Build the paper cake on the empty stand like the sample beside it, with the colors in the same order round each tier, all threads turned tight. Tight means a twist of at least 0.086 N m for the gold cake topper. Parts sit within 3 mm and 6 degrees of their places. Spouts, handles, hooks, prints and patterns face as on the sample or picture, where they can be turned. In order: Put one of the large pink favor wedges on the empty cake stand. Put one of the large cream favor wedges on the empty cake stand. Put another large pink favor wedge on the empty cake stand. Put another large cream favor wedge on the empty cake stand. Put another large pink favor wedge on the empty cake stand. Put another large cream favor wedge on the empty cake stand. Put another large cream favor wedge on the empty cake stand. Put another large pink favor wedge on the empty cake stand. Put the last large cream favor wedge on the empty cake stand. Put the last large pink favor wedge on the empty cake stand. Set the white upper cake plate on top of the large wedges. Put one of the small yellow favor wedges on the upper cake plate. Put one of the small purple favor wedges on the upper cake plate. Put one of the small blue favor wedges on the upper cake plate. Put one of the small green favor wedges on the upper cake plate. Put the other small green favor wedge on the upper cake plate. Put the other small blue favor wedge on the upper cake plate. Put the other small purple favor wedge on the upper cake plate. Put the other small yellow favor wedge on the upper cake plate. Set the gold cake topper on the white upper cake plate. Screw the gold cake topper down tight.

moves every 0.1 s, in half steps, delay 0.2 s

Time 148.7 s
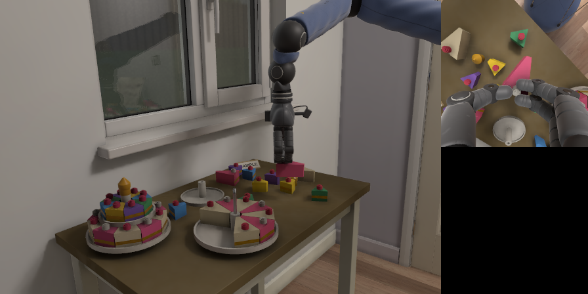C515 R540579508501600499491499400004t500485658i515512660m485511659e615456580

R410490438500484503500e425492433
R412488437500484503500e426496429
R412490434500484503500e429500426
R413490433500486503500e432500424
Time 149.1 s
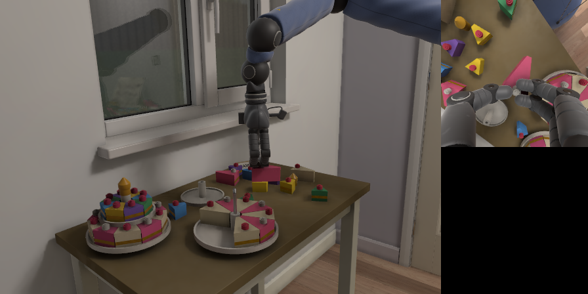C515 R520577495501600499503499400004t500485658i515512660m485511659e597453566

R416490430501488501500e432502421
R419488427501490501500e435504418
R422488422499490501500e440506417
R430490418499490501500e444508416
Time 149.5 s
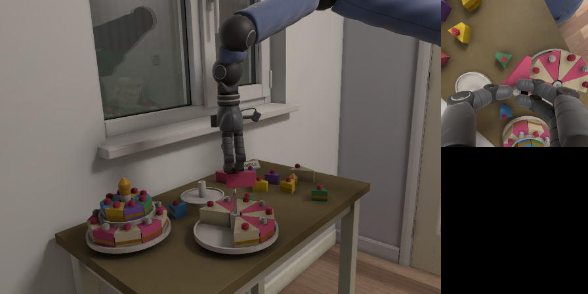C515 R501576482501600499513499401004t500485658i515512660m485511659e582453549

R440494411500492503500e445510414
R450500407500494503500e450514416
R462514421500496503500
R474528442
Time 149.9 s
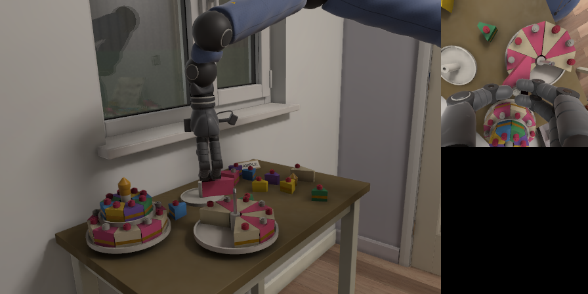C515 R485575462501600499520499402004t500485658i515512660m485511659e567453526

R487528468501498501500
R493520487
R502510496
R503504500499500501500
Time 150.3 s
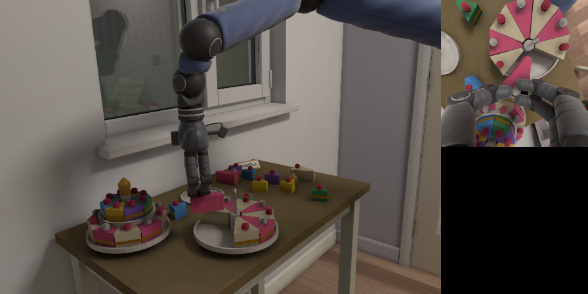C515 R481580454501600500522500402004t500485658i515512660m485511659e563457519

hold
hold
R502498496
hold
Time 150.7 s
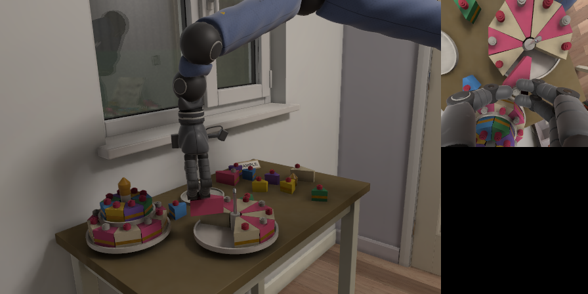C515 R481581454500600499522499402004t500485658i515512660m485511659e562458519

hold
hold
R504506499501500499500
R504516499500500497500
R510532499500502497500
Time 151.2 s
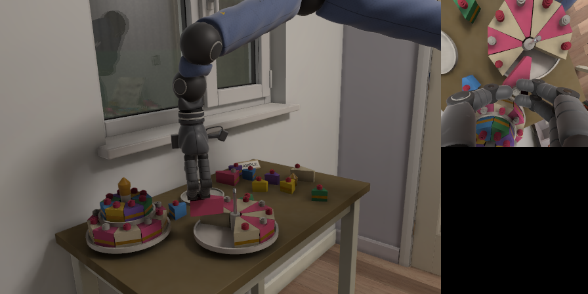C515 R481582454500600499522499402004t500485658i515512660m485511659e562459519

R513542502500502497500
R514540501
R510530499m500497499e493516495
R506518497t500502499i500499499m500499499e495510494
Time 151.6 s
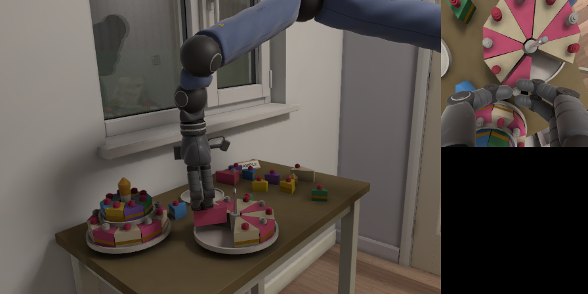C515 R483590454503600499521499402004t500485658i515512660m485511659e560464520

R503508497t500498500i500503500m500504500e493510493
R501502499t500495500i500506500m500507500e494512497
Ri500506500
Ri500505500m500505500
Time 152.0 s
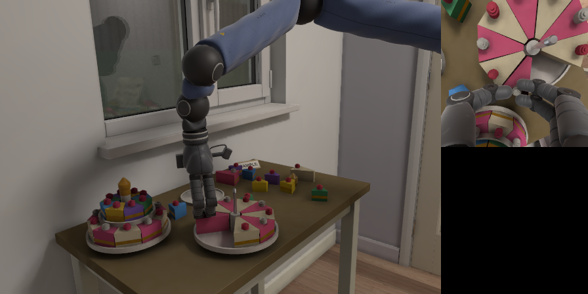C515 R483593454502600499521499402009t500483658i515515660m485515659e560465519

Ri500502500m500502500
hold
R501488499
R503476500t500498500i500501500m500501500
R508458506
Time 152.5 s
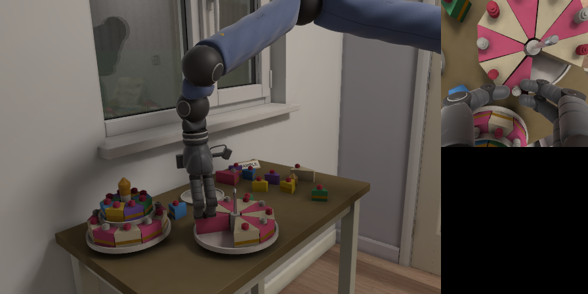C515 R483593454502600499521499402016t500480658i515519660m485519660e560465519

R516448515
R532454538
R551470561501502499500
R562484579e547482577
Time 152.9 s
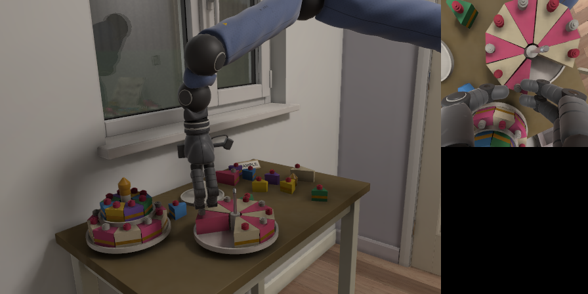C515 R485586456502600499521499402019t500478658i515520660m485520660e563461522

R567494585500502500500e552488583
R570500585500504500500e555496586
R569502583
R569504583501504499500
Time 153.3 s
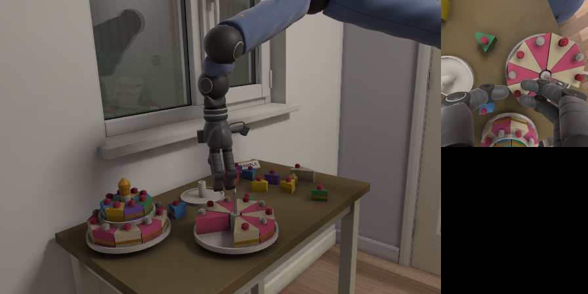C515 R497582472502600499520499402019t500478658i515520660m485520660e573456538

R569504586501506499500
R570502585500508500500e569506581
R570502585500508500500e572504575
R570502585500506500500e574510574
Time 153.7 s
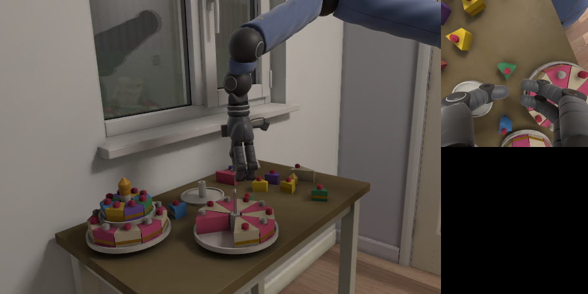C515 R512584490501600499516499401019t500478658i515520660m485520660e587457557

R569504586501508499500e576512571
R569502586501508499500e579512568
R570504585501508499500e584516567
R569502583500508500500e585520563
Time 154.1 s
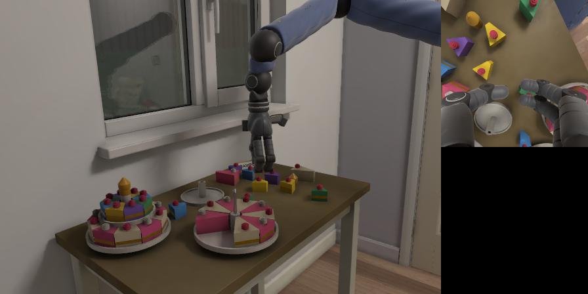C515 R529585511501600499510499400019t500478658i515520660m485520660e608458577

R569504583500506500500e591520560
R569502586500506500500e594522557
R569502586e594526552
R570506585503504500500e594530549
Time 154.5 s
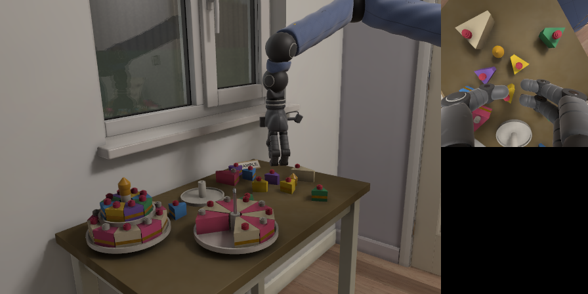C515 R542586527500600498505498400019t500478658i515520660m485520660e624461587

R566508580503504500500e592534543
R557512570501504499500e579532536
R546518556e560532526
R530520532e533524515
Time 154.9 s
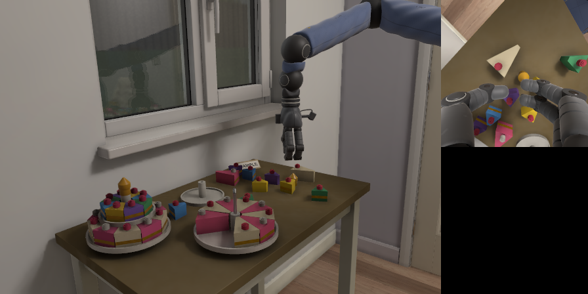C515 R557588545499600499502499400019t500478658i515520660m485520660e645466598

R515516513
R504508502
R501502499
hold
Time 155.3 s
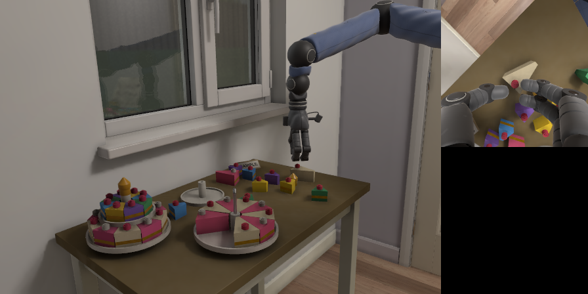C515 R564592554500600498501498400019t500478658i515520660m485520660e654471602

hold
hold
hold
R501504499
R501512499
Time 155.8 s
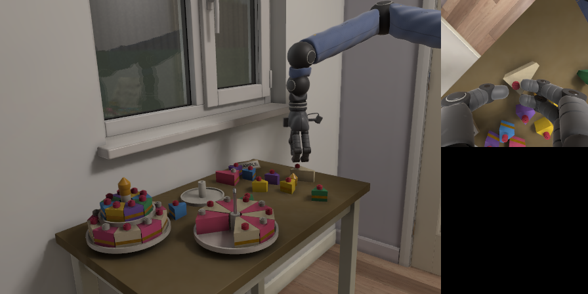C515 R564593554500600499501499400019t500478658i515520660m485520660e654471602

R500522497500502500500
R500524497t500505500i500496500m500496500
R500518497i500495500
R501510499t500505500i500495500m500496500e503518506
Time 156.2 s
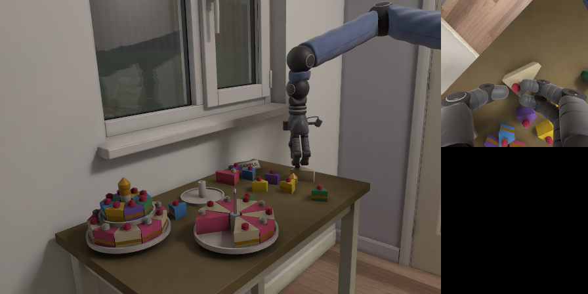C515 R564597554501600499501499400019t500478658i515520660m485520660e653473602

Rt500503501i500495500m500496501e505516506
Rt500503501i500495500m500496501
Rt500500501i500498500m500495500
Rt500499499m500499499
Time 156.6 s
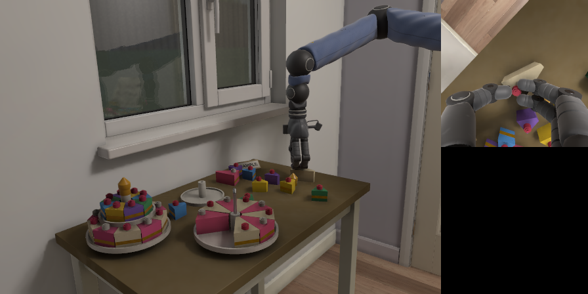C515 R564599554500600499500499400008t500484659i515514660m485515660e652475602

Rt500501498i500498498m500499498
Rt500503497m500499498
Rt500503499
R503488497t500503499m500498499
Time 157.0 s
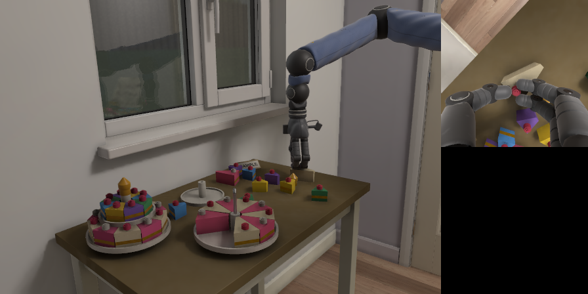C515 R564599554500600499500499400007t500484658i515512660m485513660e652475602

R502474496m500498500
R499454496i500498499
R496438493500498500500
R488430478500496500500e495470491
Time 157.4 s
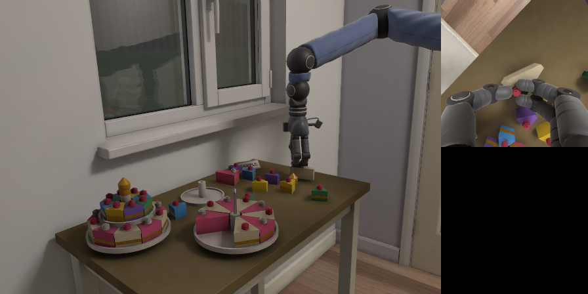C515 R563595554500600499500499400006t500485658i515512659m485513660e653474602

R476436457500494500500e470462482
R460452436501492499500e439460472
R448468420501490499500e422462466
R443476411500488500500e412466458
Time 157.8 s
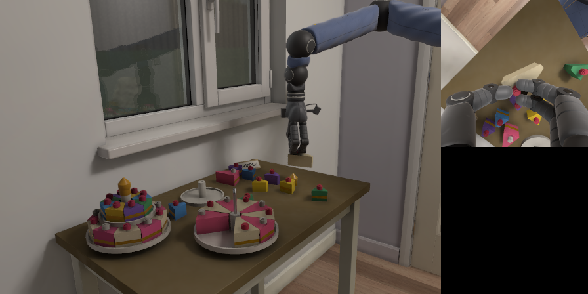C515 R558582546500600499505499400005t500485658i515512659m485513660e647466599

R441478410500484500500e414472457
R441478410499482501500t500503499i500497499m500497498e416474453
R444478410499480501500e418476450
R444478410499478501500e420478446
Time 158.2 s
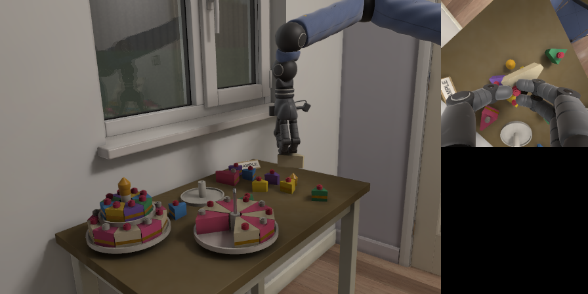C515 R547578530501600500514499401005t500485658i515512659m485513660e632460591

R443478409500476500500m500498499e420480443
R441478410500472500500e422480439
R441478410499470501500e426480438
R441480410499468501500i500498499e429482435
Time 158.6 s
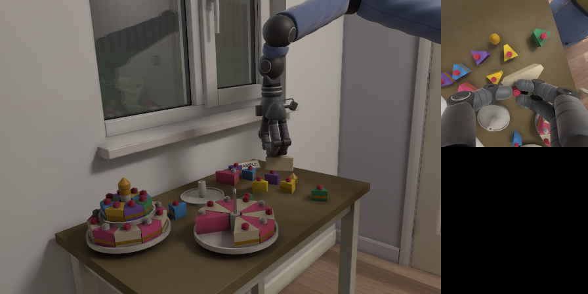C515 R534574511501600500530499405005t500485658i515512660m485513660e614454579

R441478410499466501500e431484431
R441478410499464501500e433486428
R443478411499462501500e436486425
R444478410500462500500e438486421
